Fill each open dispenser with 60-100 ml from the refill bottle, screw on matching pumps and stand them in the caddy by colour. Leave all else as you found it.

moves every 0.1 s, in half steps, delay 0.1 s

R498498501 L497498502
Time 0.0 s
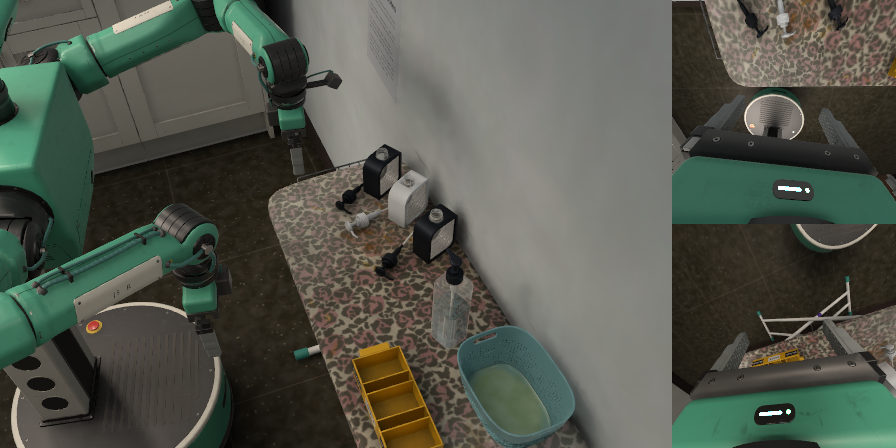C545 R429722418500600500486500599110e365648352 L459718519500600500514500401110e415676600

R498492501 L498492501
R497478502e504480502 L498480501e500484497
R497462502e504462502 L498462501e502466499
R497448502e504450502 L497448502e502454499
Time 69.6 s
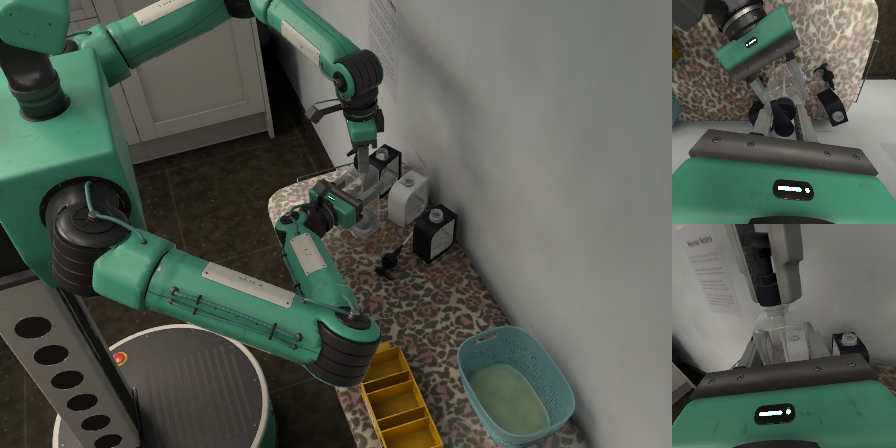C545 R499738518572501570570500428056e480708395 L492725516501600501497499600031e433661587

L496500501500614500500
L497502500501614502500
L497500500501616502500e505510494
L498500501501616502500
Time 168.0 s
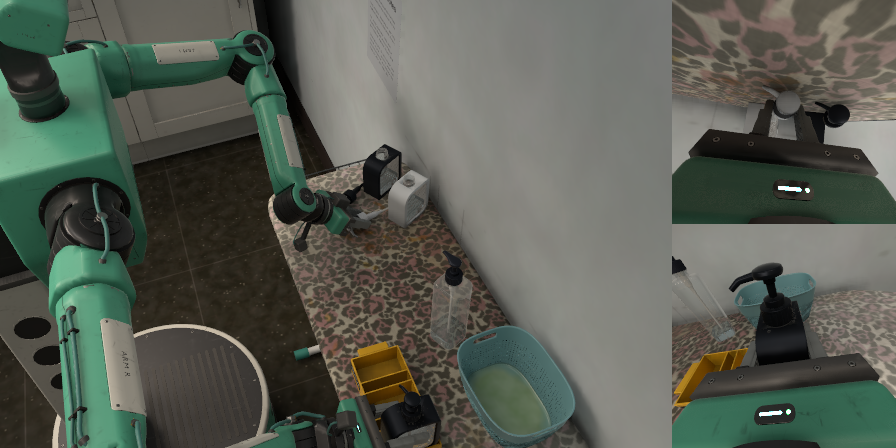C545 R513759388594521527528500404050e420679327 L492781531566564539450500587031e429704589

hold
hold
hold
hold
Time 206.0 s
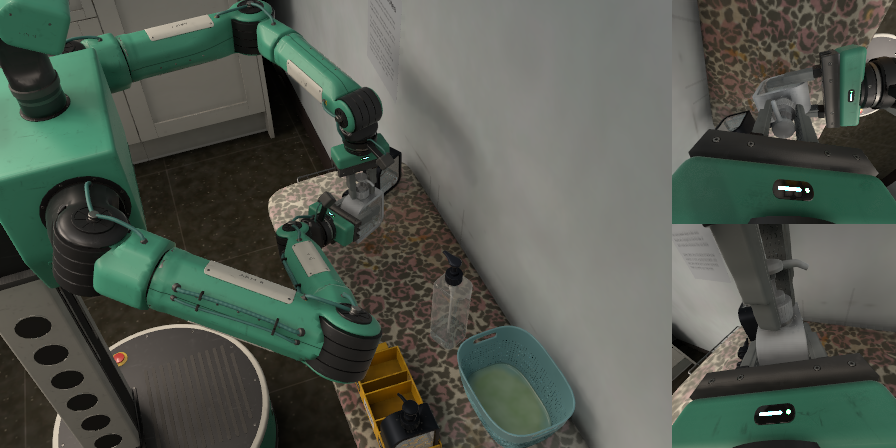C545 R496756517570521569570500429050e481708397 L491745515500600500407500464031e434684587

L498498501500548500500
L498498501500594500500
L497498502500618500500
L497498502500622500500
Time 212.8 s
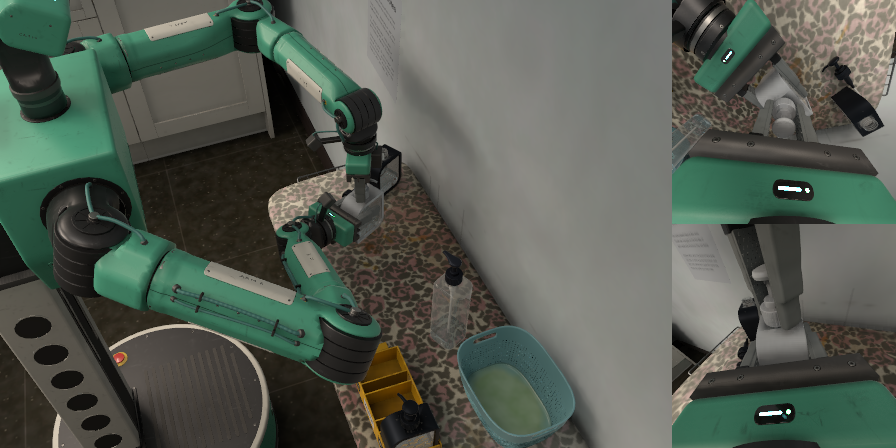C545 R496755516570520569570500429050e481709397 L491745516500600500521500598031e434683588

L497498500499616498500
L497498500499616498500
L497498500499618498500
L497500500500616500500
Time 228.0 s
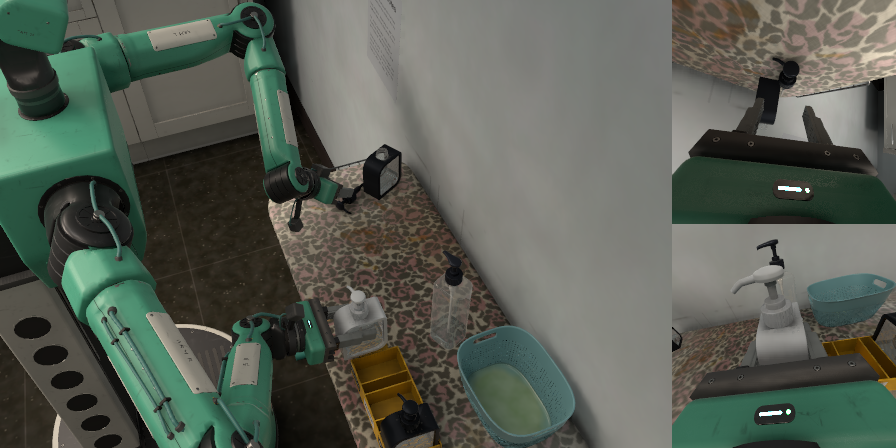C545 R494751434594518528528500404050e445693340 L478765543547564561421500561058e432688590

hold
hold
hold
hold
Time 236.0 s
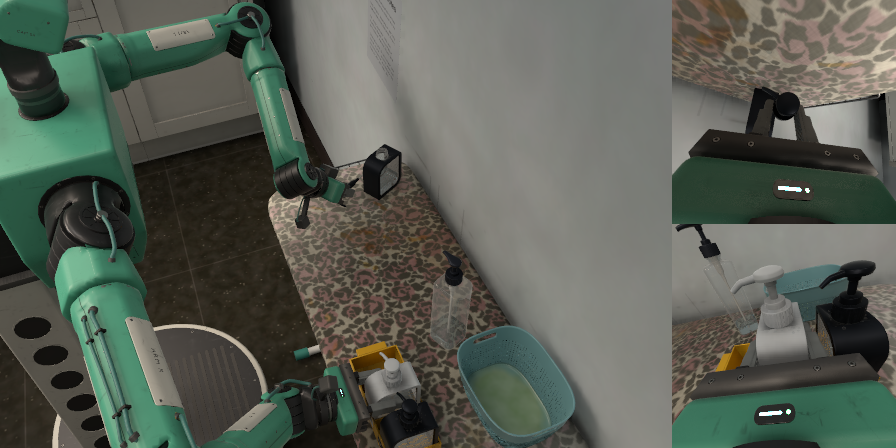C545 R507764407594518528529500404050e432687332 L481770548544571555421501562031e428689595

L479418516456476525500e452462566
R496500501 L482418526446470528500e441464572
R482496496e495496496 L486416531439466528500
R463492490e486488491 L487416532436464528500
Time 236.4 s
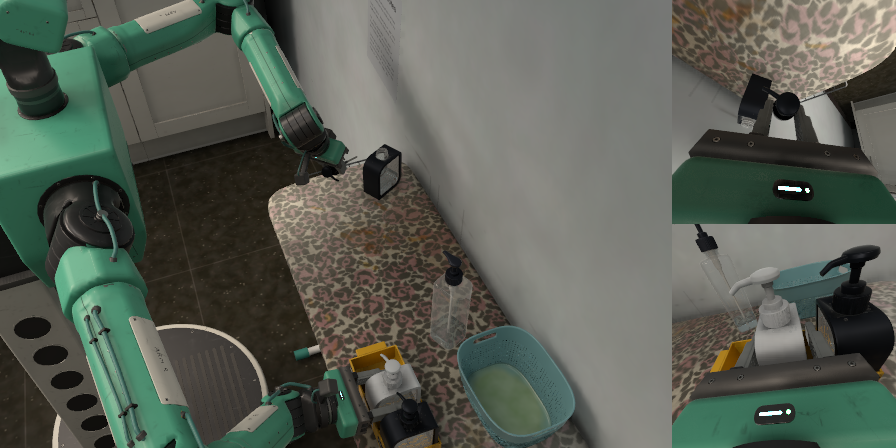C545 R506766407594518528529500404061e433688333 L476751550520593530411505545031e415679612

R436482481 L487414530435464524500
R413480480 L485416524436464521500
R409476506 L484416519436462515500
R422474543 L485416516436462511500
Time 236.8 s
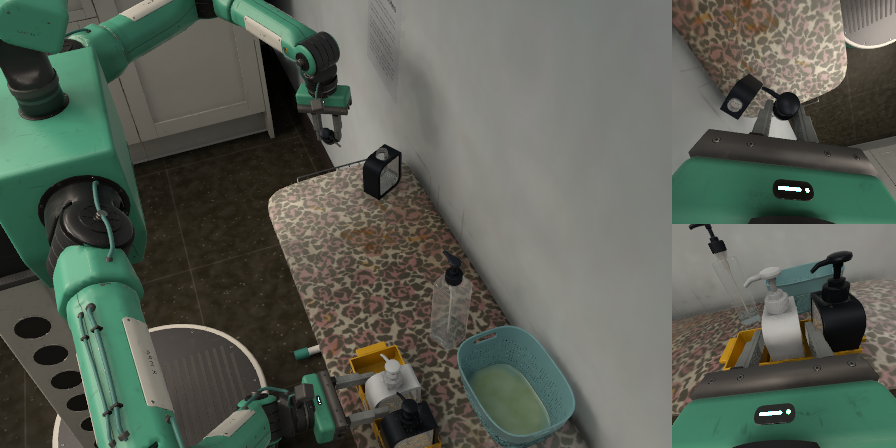C545 R494764403594518528529500404061e427684329 L474736555504600493402505521031e403679621

R443476578 L486418515435462506500
R460478600500498500515 L488420514436462505500
R473480610 L490434510448468504500
R480484613500496500500 L492452506464478502500
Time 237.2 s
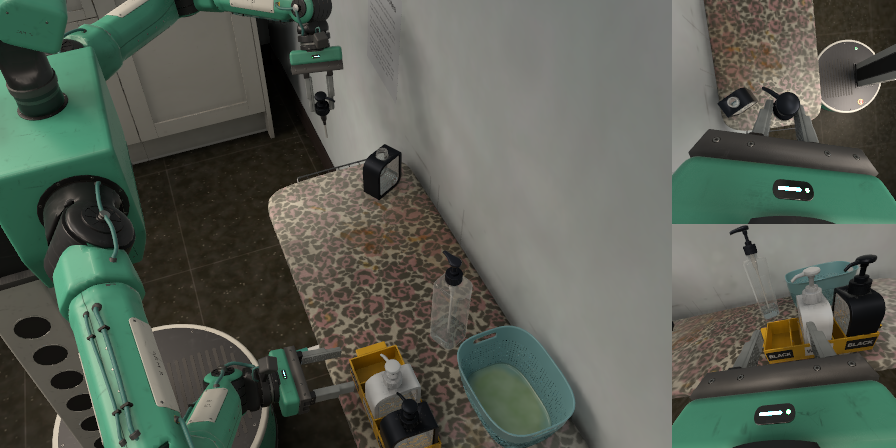C545 R481759417594518529529500404075e432688332 L471718558507586450400503491031e387683631

R488488614500492500500 L494474502480490500500
R497492612499490498500
R505496614499486498500
R511500614500484500500e570548583
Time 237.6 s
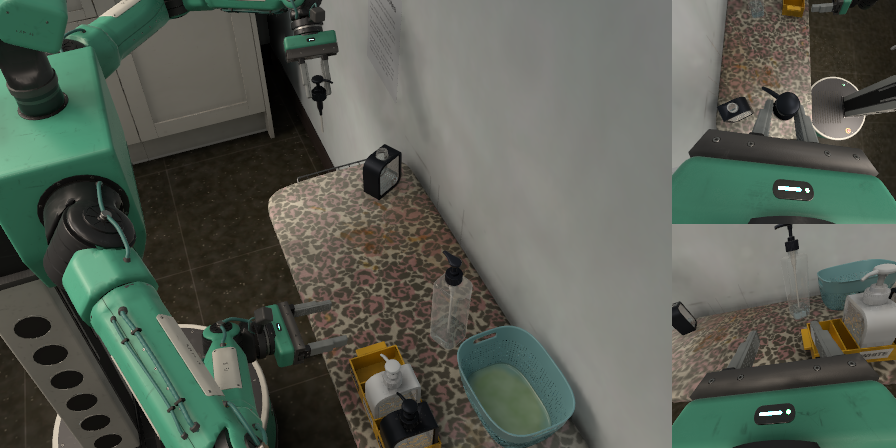C545 R479757441593518532533500406076e448703345 L470712559513576436402500481031e381685633

R514502615500484500500e568538581
R514502615500484500500e561536584
R514502615500484500500e555530584
R512502613500484500500e552524586
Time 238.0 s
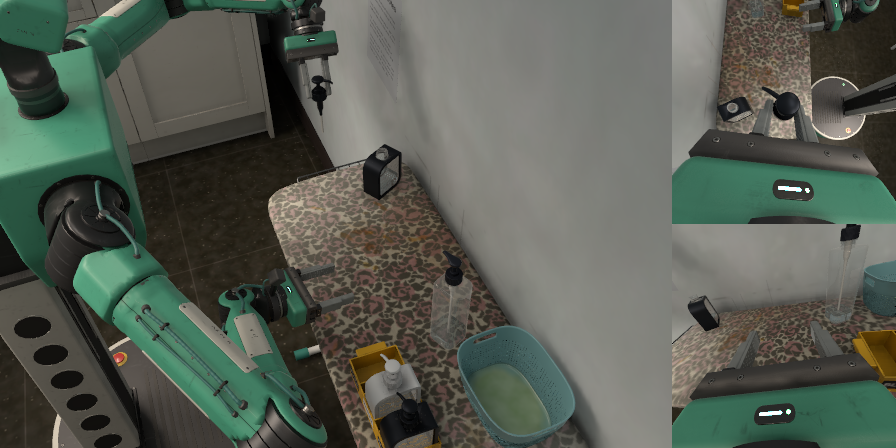C545 R482758466589519542543500410076e461712362 L470712559513576436402500481031e381685633

R514502615498484501500
R512502613498484501500
R514500612500484500500
R514502612500484500500e535506586
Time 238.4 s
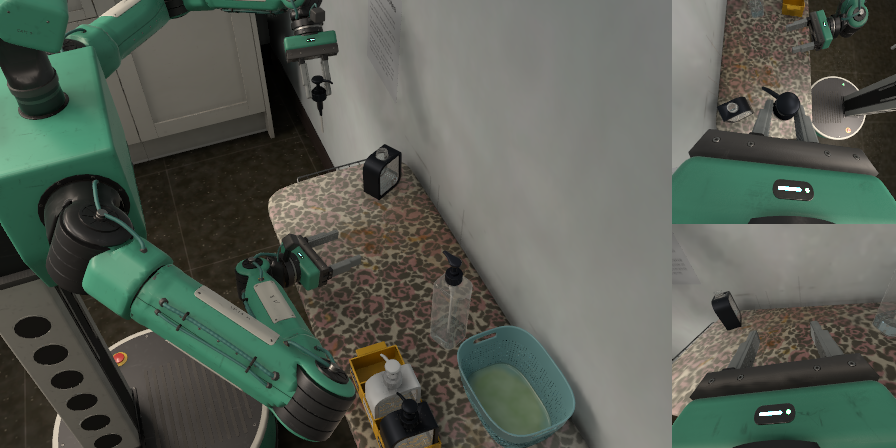C545 R485759490583519552553500415076e471717381 L470712559513576437402500481031e381685633

R514502612498484501500e533500590
R512502613498484501500e529500588
R511504612498484501500e522502586 L499498498
R514502612500484500500e519498586
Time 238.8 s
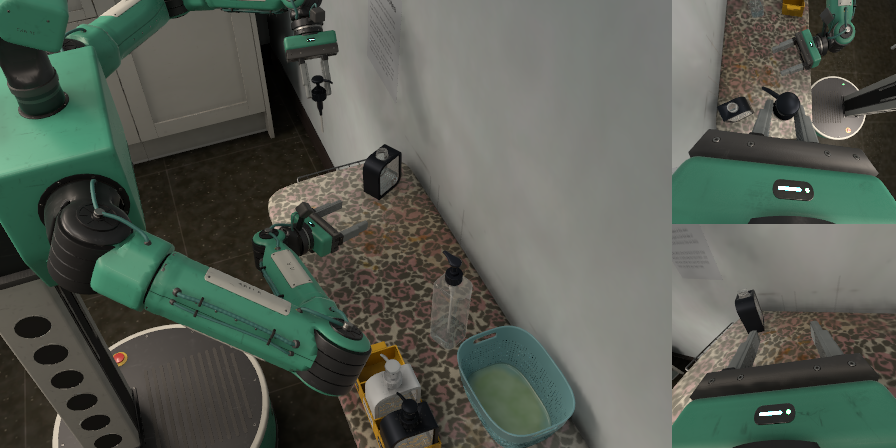C545 R488760515577520561562500422076e477719400 L470712559513576437402500481031e381685633

R514502609500484500500
R511502602500484500500
R508502577500488500500
R506500548498492501500
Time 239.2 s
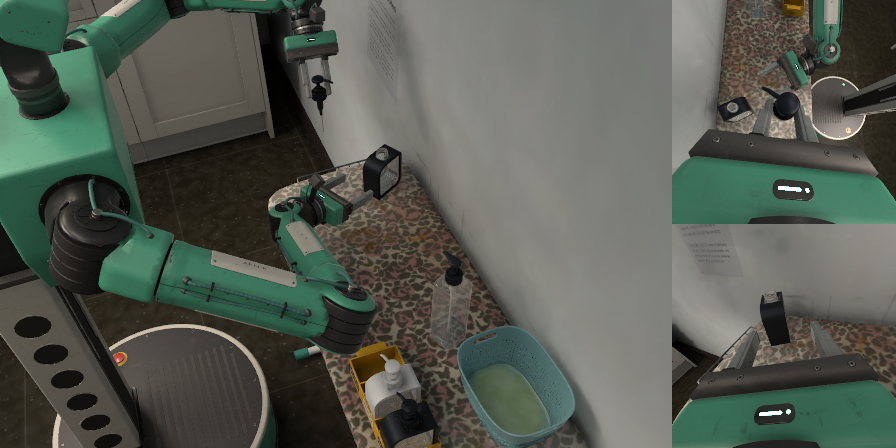C545 R492761541569520570571500430076e480719420 L470712559513576436402500481031e381685633

R503500520
hold
hold
hold
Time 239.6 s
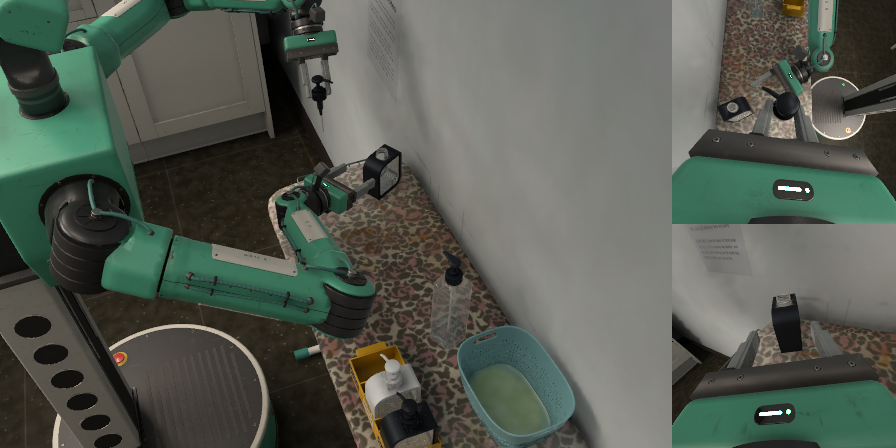C545 R492761545567521571573500432076e480718423 L470712559513576436402500481031e381685633

hold
R499498498
hold
R500498497 L499498496
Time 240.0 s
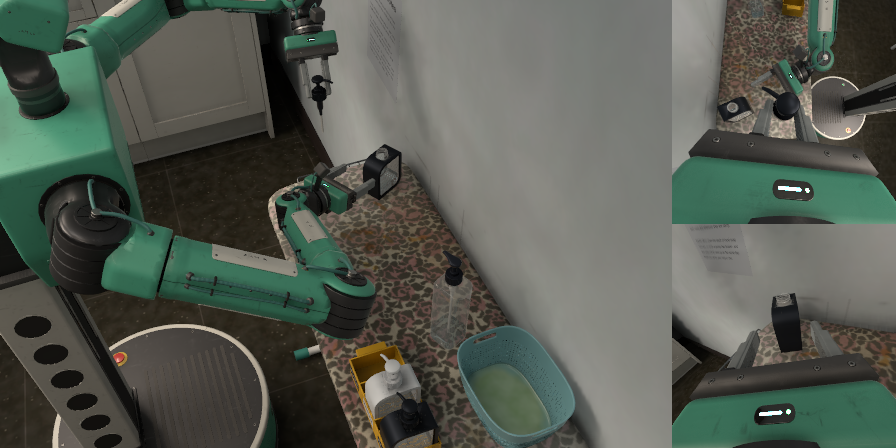C545 R492761545567521571573500432076e480718422 L470712559513576436402500481031e381685633

hold
L499498496
hold
hold
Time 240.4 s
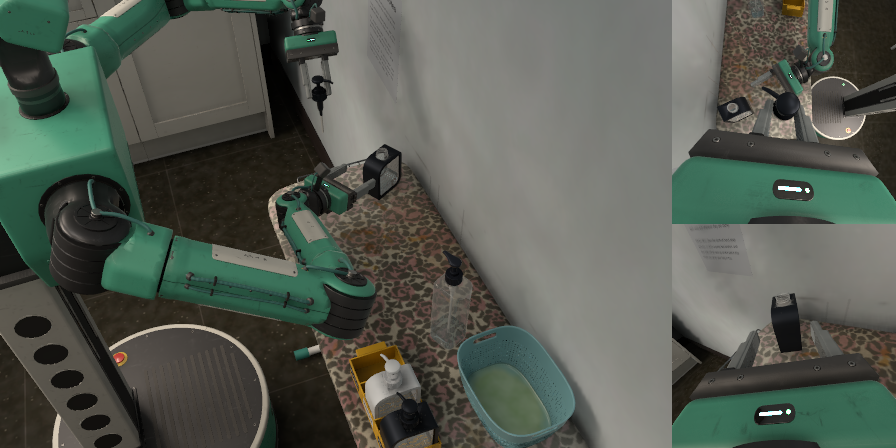C545 R493761545567521571573500432076e480718422 L470712559513576436402500481031e381685633

hold
hold
hold
hold
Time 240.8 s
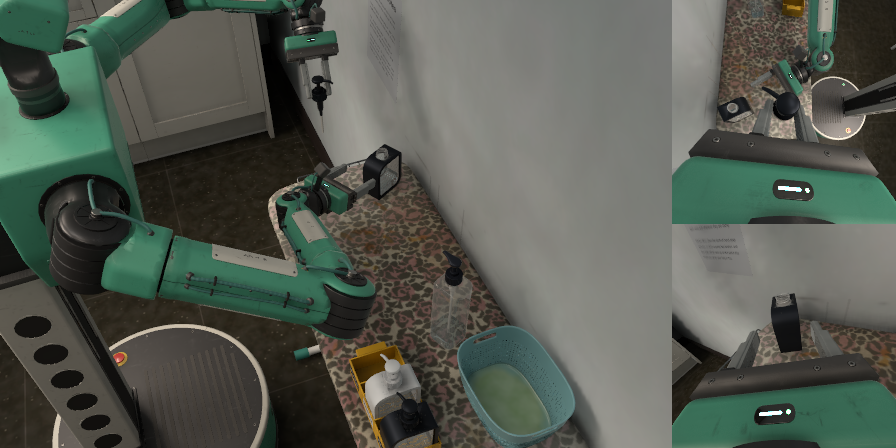C545 R493761545567521571573500432076e480718422 L470712559513576436402500481031e381685633

hold
hold
hold
hold
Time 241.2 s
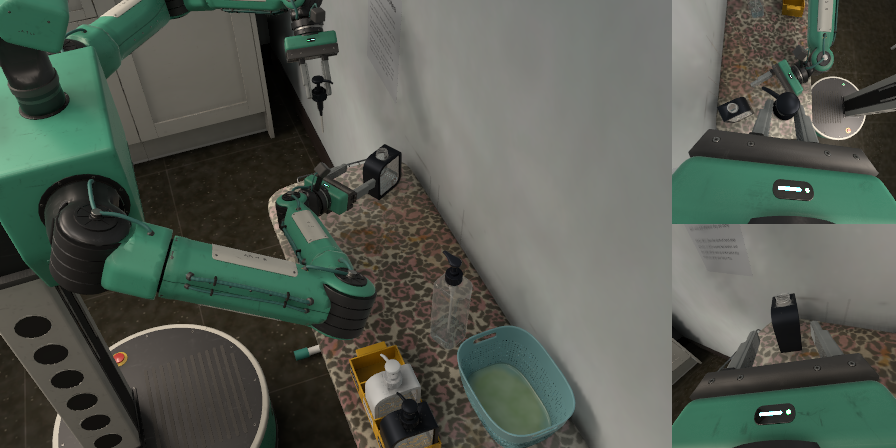C545 R493761545567521571573500432076e480718422 L470712559513576436402500481031e381685633

hold
hold
hold
hold
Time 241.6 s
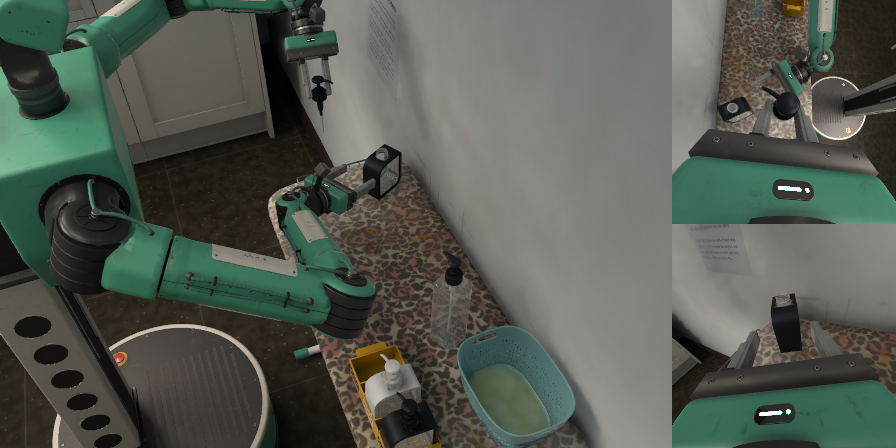C545 R493761545567521571573500432076e480718422 L470712559513576436402500481031e381685633

hold
hold
hold
hold
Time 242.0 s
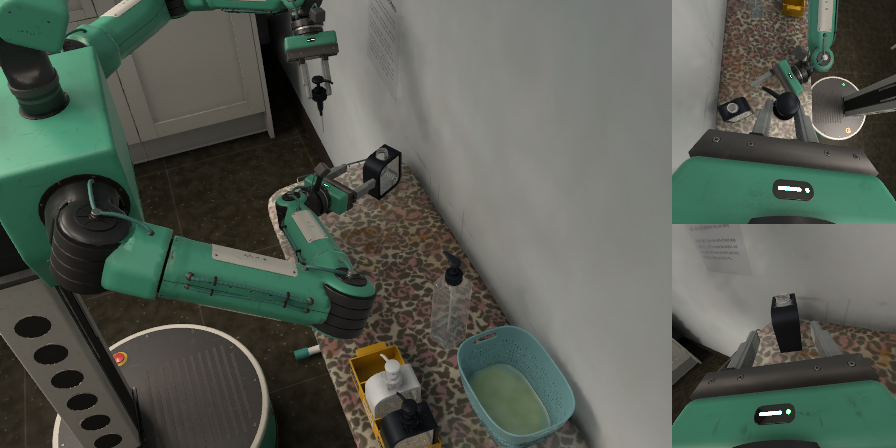C545 R493761545567521571573500432076e480718422 L470712559513576436402500481031e381685633

hold
hold
hold
hold
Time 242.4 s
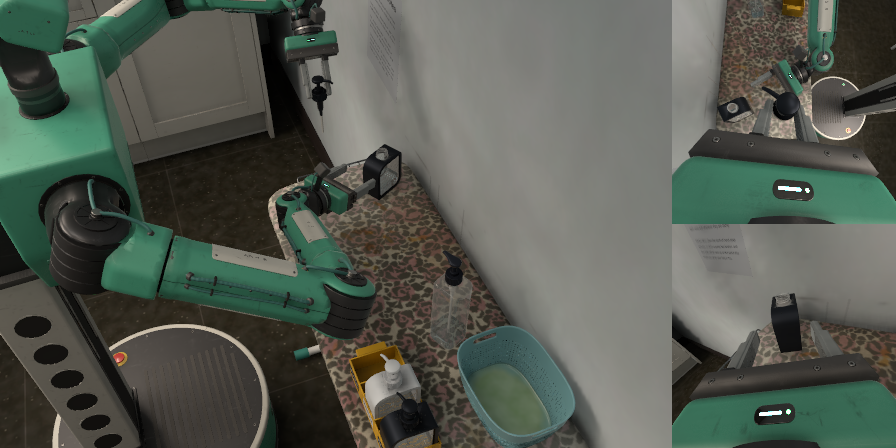C545 R493761545567521571573500432076e480718422 L470712559513576436402500481031e381685633

hold
hold
hold
hold
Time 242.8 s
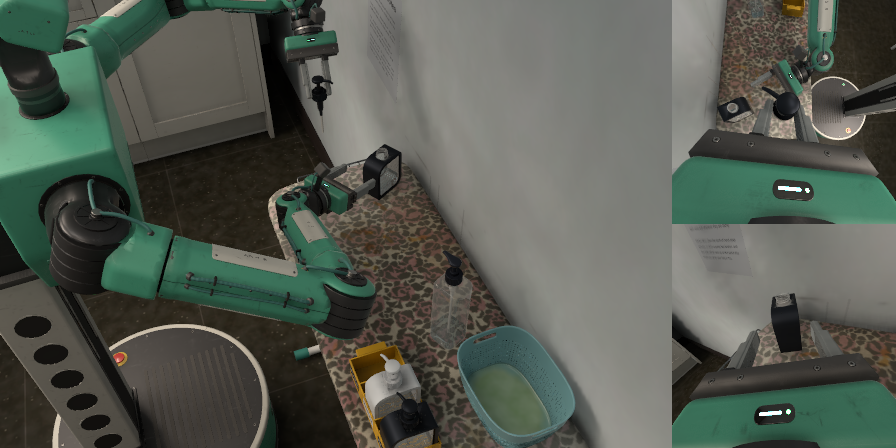C545 R493761545567521571573500432076e480718422 L470712559513576436402500481031e381685633

hold
hold
hold
hold
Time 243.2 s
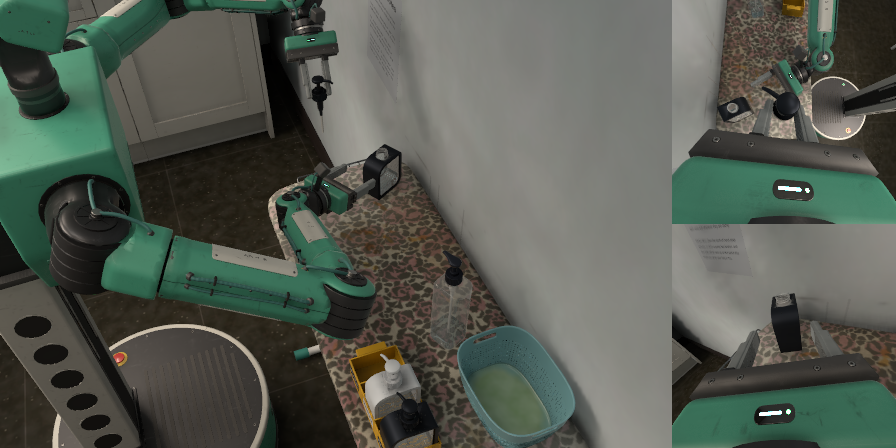C545 R493761545567521571573500432076e480718422 L470712559513576436402500481031e381685633

hold
hold
hold
hold
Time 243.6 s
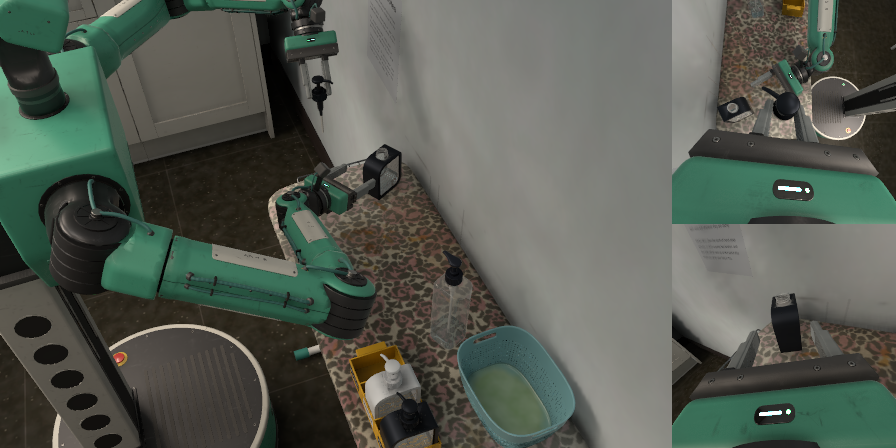C545 R493761545567521571573500432076e480718422 L470712559513576436402500481031e381685633

hold
hold
hold
hold
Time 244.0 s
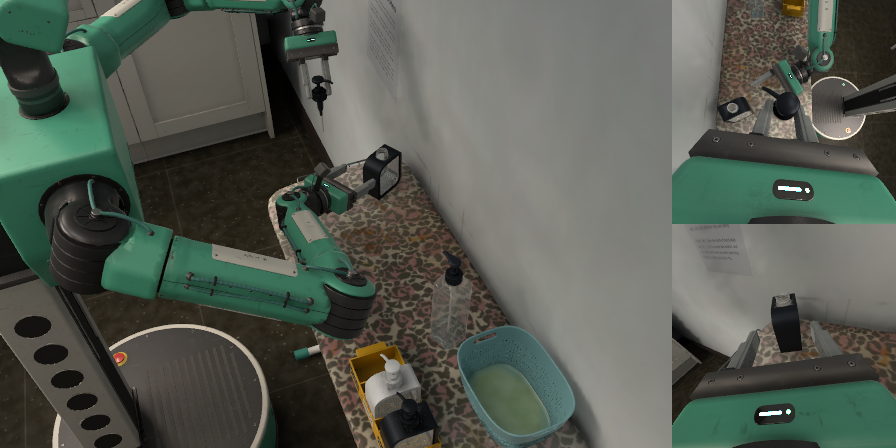C545 R493761545567521571573500432076e480718422 L470712559513576436402500481031e381685633

hold
hold
hold
hold
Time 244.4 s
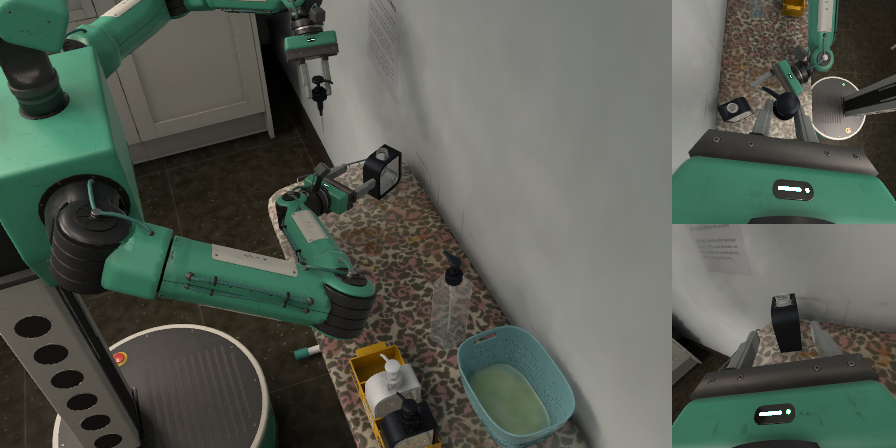C545 R493761545567521571573500432076e480718422 L470712559513576436402500481031e381685633

hold
hold
hold
hold
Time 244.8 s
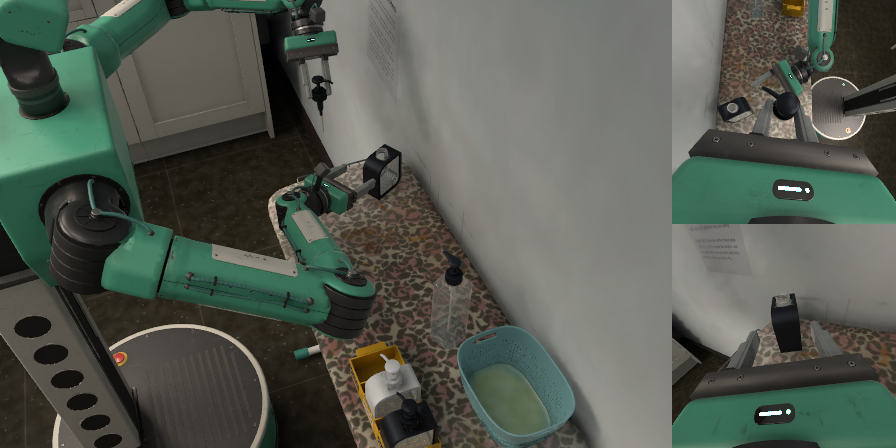C545 R493761545567521571573500432076e480718422 L470712559513576436402500481031e381685633

hold
hold
hold
hold
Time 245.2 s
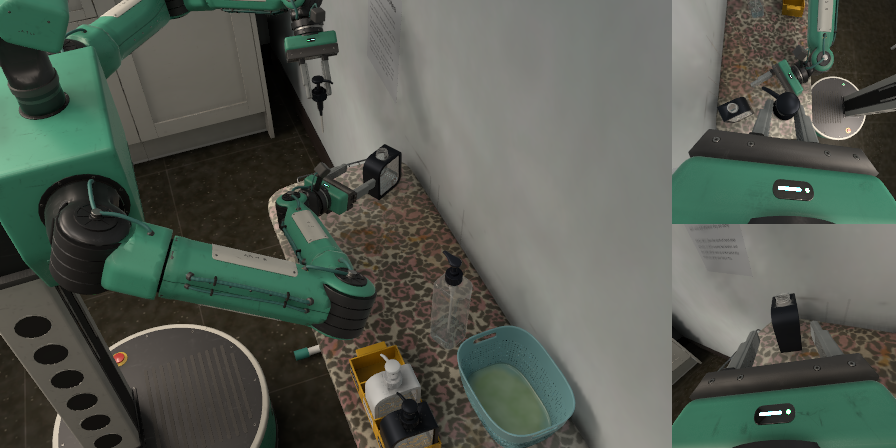C545 R493761545567521571573500432076e480718422 L470712559513576436402500481031e381685633

hold
hold
hold
hold
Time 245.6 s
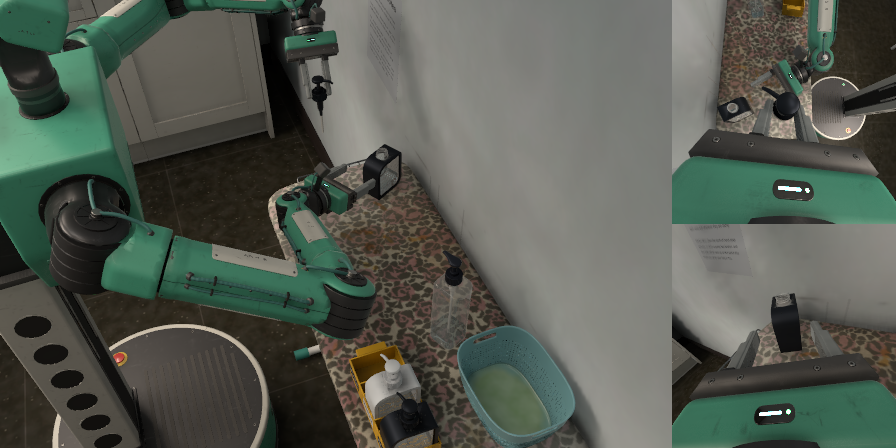C545 R493761545567521571573500432076e480718422 L470712559513576436402500481031e381685633

hold
hold
hold
hold
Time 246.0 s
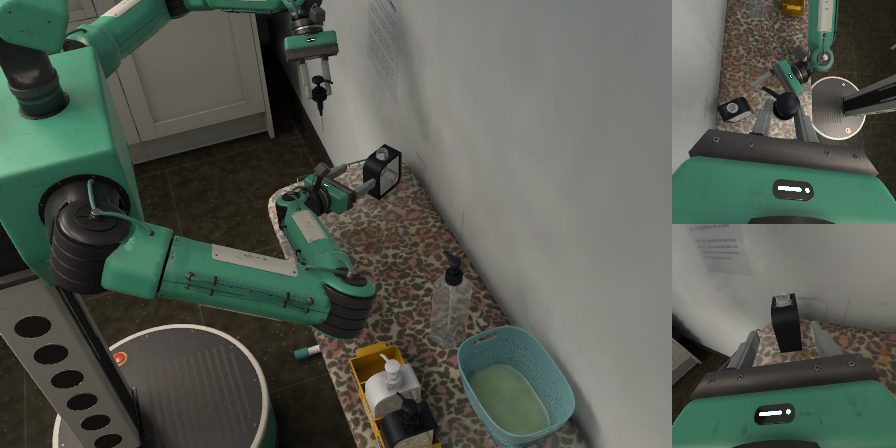C545 R493761545567521571573500432076e480718422 L470712559513576436402500481031e381685633

hold
hold
hold
hold
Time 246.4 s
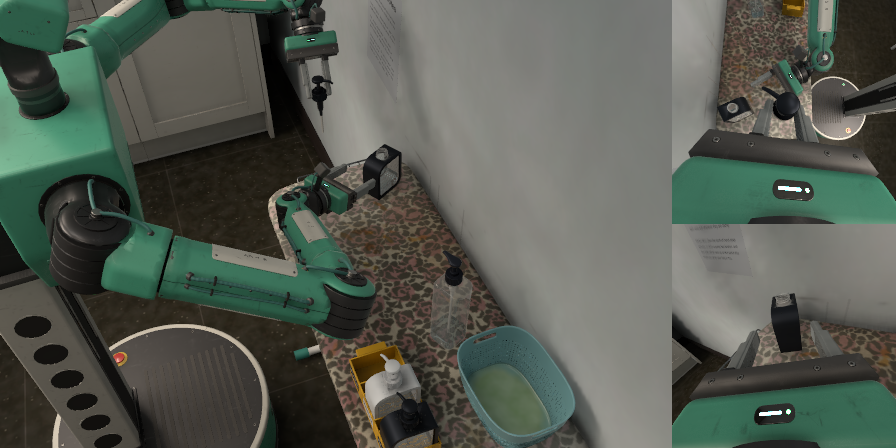C545 R493761545567521571573500432076e480718422 L470712559513576436402500481031e381685633

hold
hold
hold
hold
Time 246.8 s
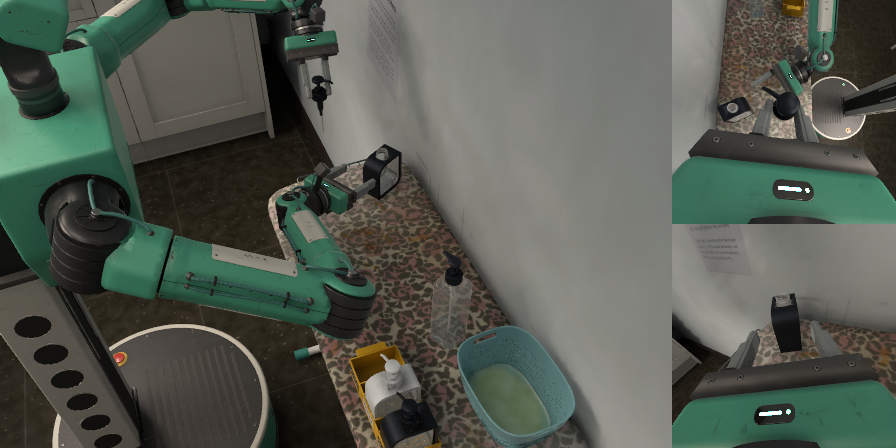C545 R493761545567521571573500432076e480718422 L470712559513576436402500481031e381685633

hold
R508504507
R520510517502502499500
R538520537
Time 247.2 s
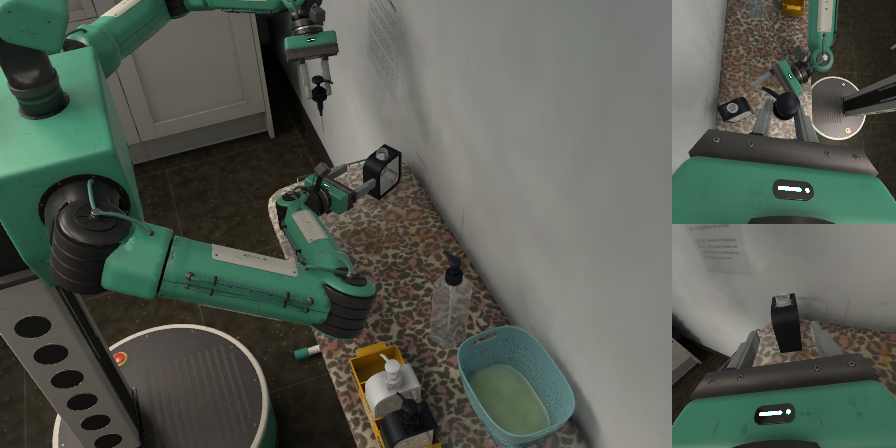C545 R493761546567521571573500432076e480718423 L470712559513576436402500481031e381685633

R551526552500502500500e494506552
R558524557500502500500e494502559
R556518555e493502558
R544510542e492502546
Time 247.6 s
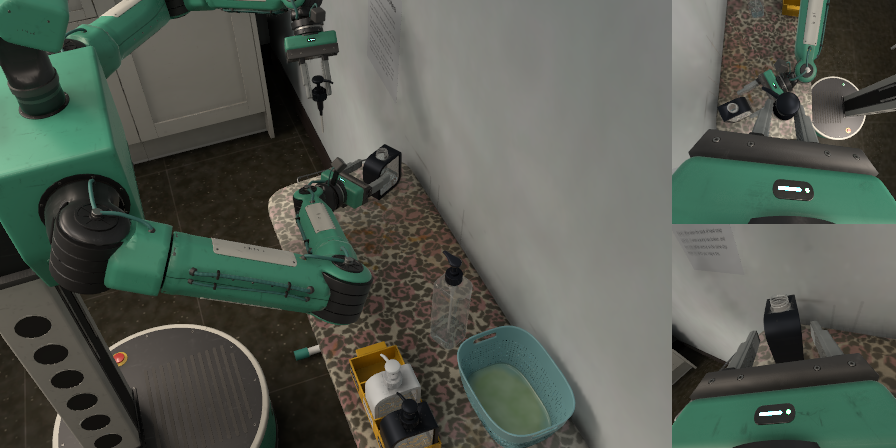C545 R503767556568521570572500430076e478720432 L470712559513576436402500481031e381685633

R529504528
R512502513
hold
hold
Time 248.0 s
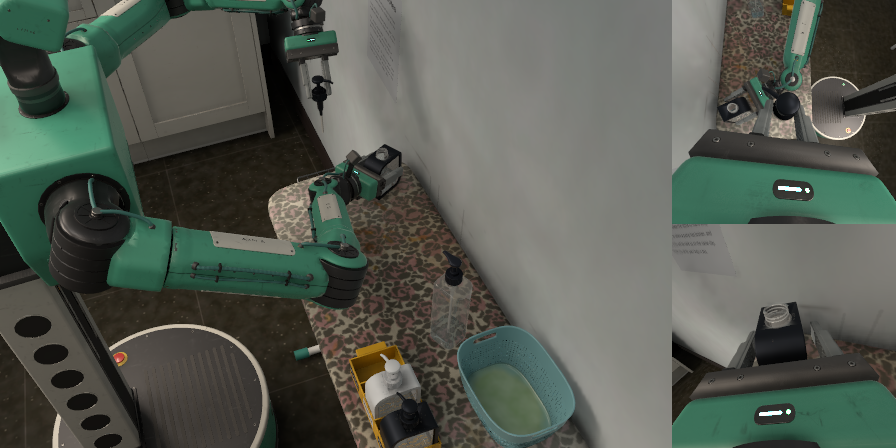C545 R510769563568520570572500430076e477720439 L470712559513576436402500481031e381685633

R500496497500500500460
R500496497500500500460
R499498498500500500460
R498498497500500500490
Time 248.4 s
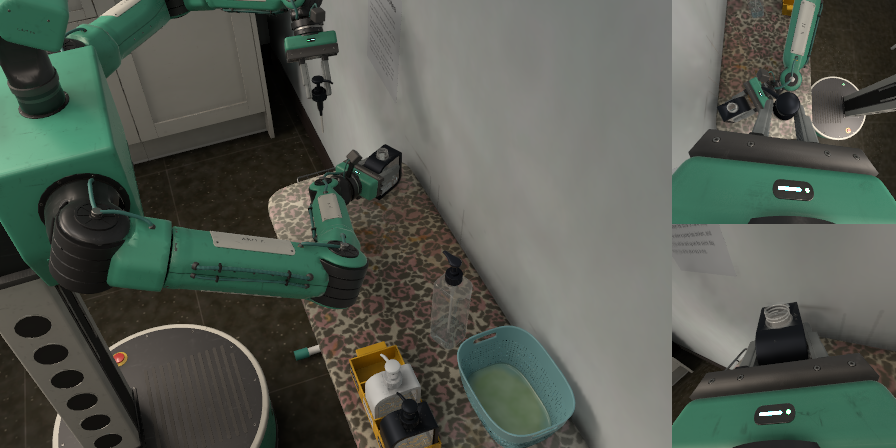C545 R510769563568521570572500430049e477720439 L470712559513576436402500481031e381685633

R498498497500500500490
R499498498500500500490
R499496498
R496482495
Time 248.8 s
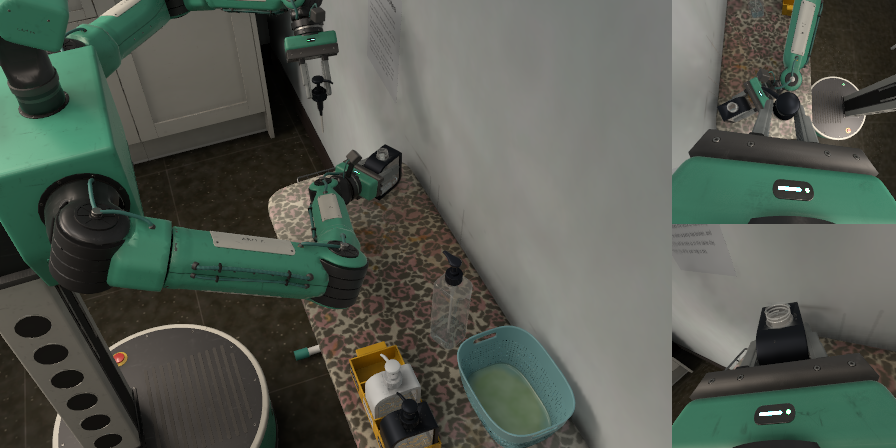C545 R510769563568521570572500430050e477720439 L470712559513576436402500481031e381685633

R492462489 L499498496
R486440468 L504498485
R478430444 L510498467
R474450415 L522500443
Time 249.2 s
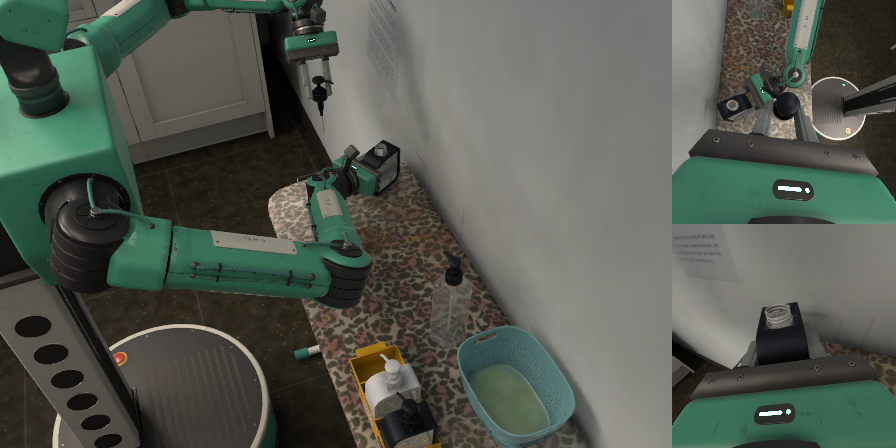C545 R509762560568521570572500430050e479717436 L471712558513576436402500481031e381685633

R472476396502502499500e510486410 L534502422501498502500
R469496386e501494402 L540504410
R469498386501502502500e494496402 L542502406
R469498388501502502500e488496401 L539502406
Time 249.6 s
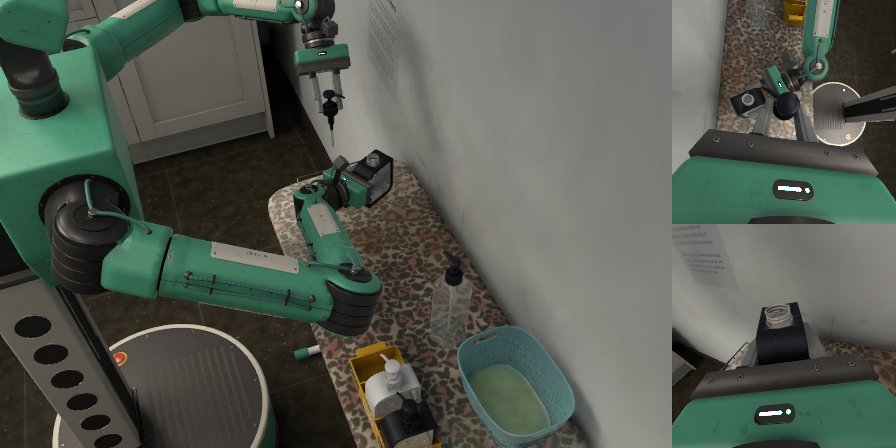C545 R503756540569520570571500430050e482712417 L478713544512577437402499480031e393685627

R471498394e484496405 L539502406
R478500417e485494426 L539502408
R485498446500502500500e488498454 L538502417
R491498474e494500479 L528502437
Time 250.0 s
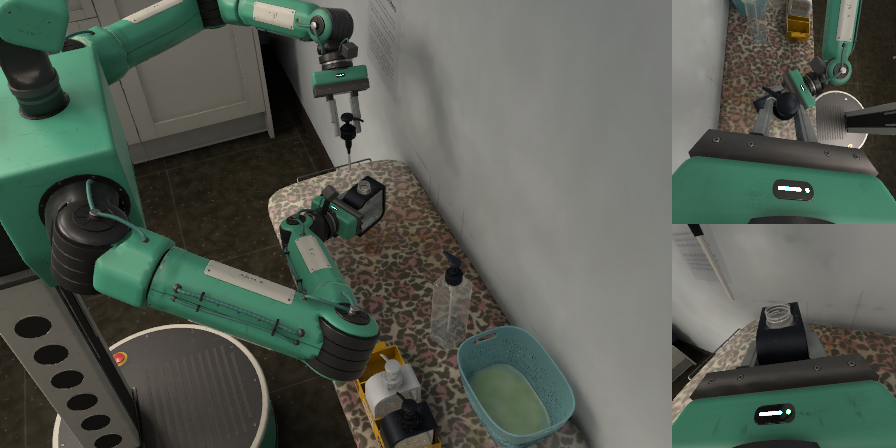C545 R497755519569521569571500429050e480711398 L487714525512577437402499480031e409684617

L517500462
L505498484
R498498501 L499498496
hold
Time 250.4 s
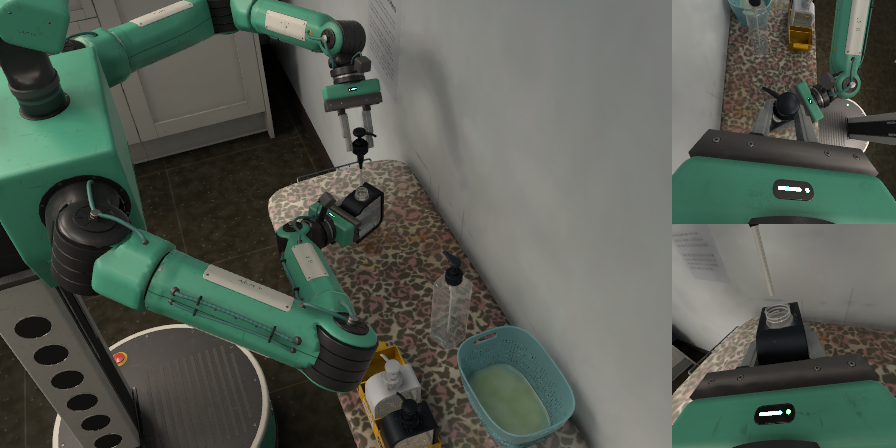C545 R497756516570521569570500429050e479711395 L492714515512577437402500480031e416684611

hold
hold
hold
L497498502
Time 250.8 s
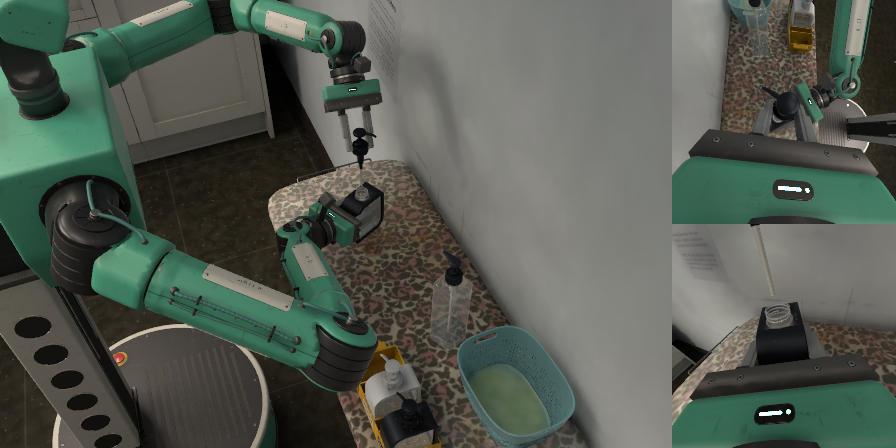C545 R497756516570521569570500429050e479711395 L492714515513576437402500480031e416684611

hold
hold
hold
L497498500
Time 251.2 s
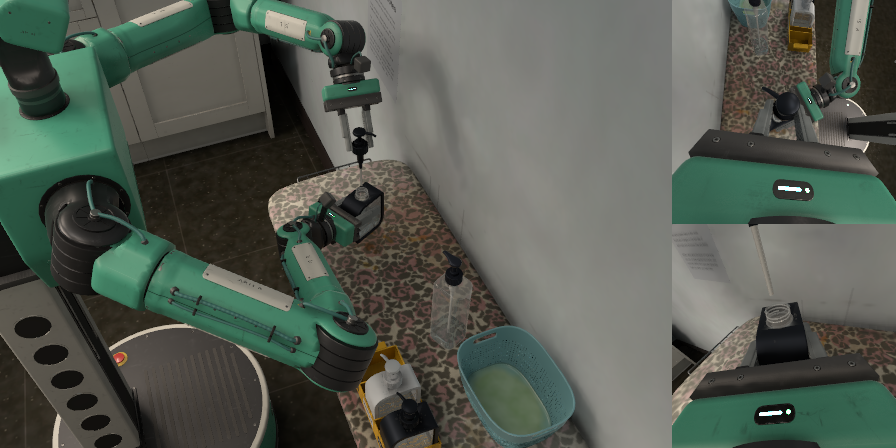C545 R497756516570521569570500429050e479711395 L492714516513576437402500480031e416684611

hold
hold
hold
hold
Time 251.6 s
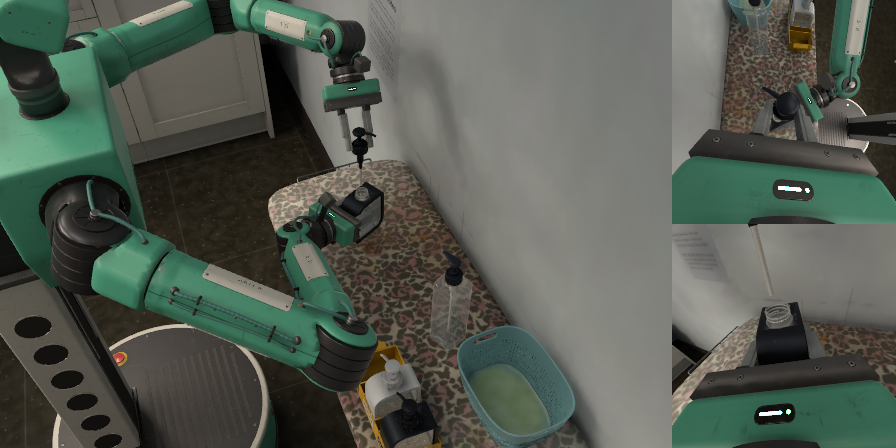C545 R497756516570521569570500429050e479711395 L492714516513576437402500480031e416684611

hold
hold
hold
hold
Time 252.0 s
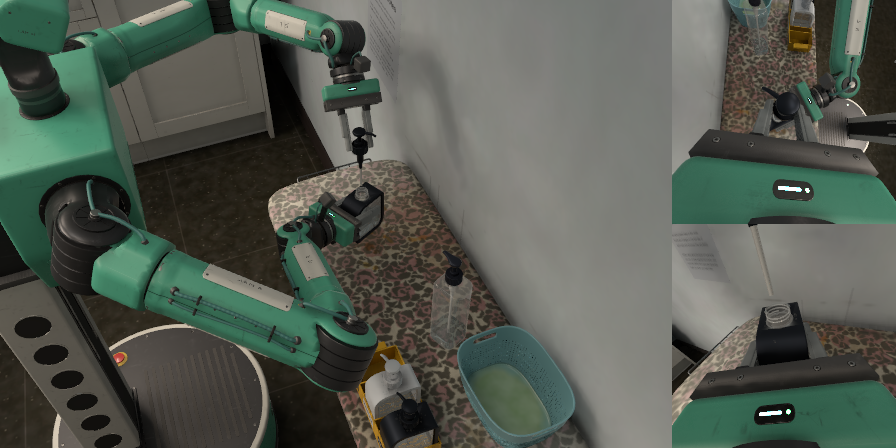C545 R497756516570521569570500429050e479711395 L492714516513577437402500480031e416684611

hold
hold
hold
hold
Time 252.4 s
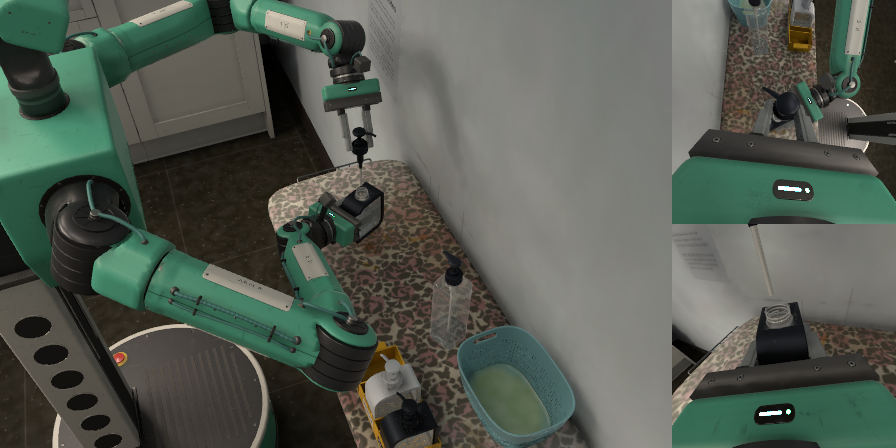C545 R497756516570521569570500429050e479711395 L492714516513576437402500480031e416684611

hold
hold
hold
hold
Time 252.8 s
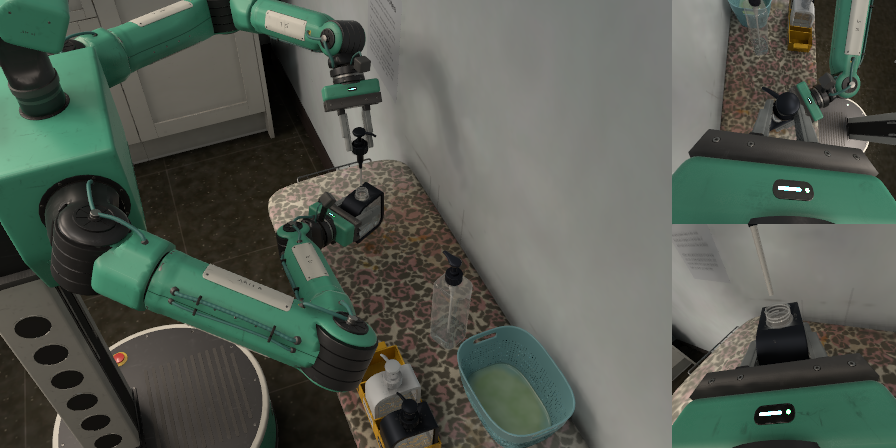C545 R497756516570521569570500429050e479711395 L492714516513577437402500480031e416684611

hold
hold
hold
hold
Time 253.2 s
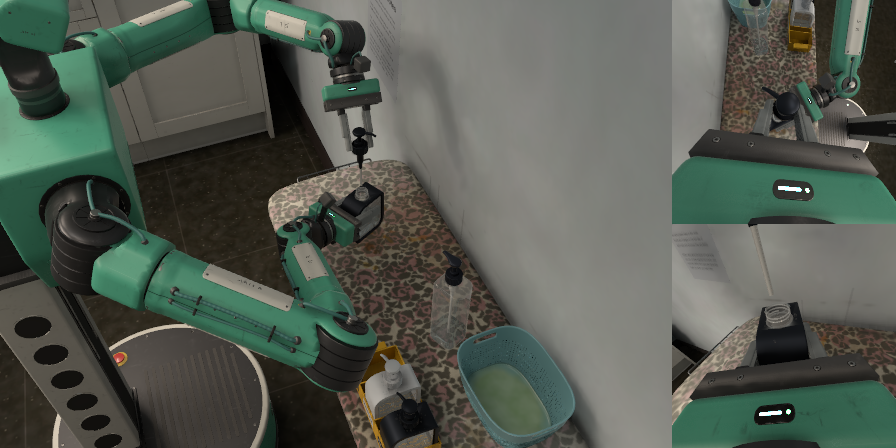C545 R497756516570521569570500429050e479711395 L492714516513576437402500480031e416684611

hold
hold
hold
hold
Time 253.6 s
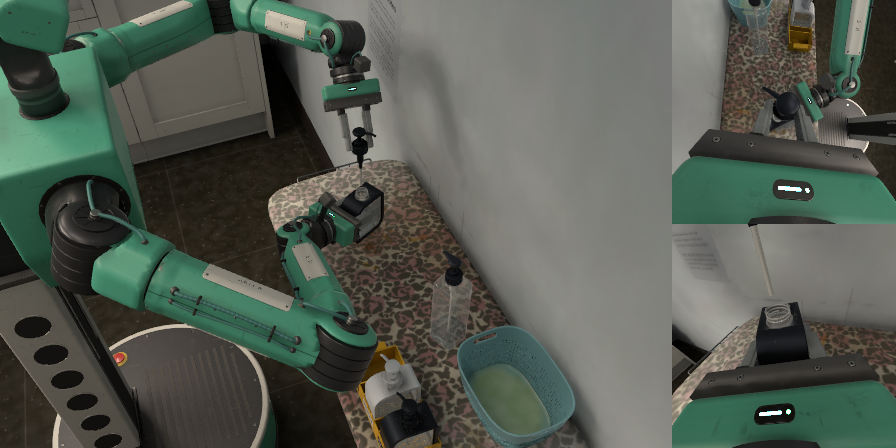C545 R497756516570521569570500429050e479711395 L492714516513577437402500480031e416684611

hold
hold
hold
hold
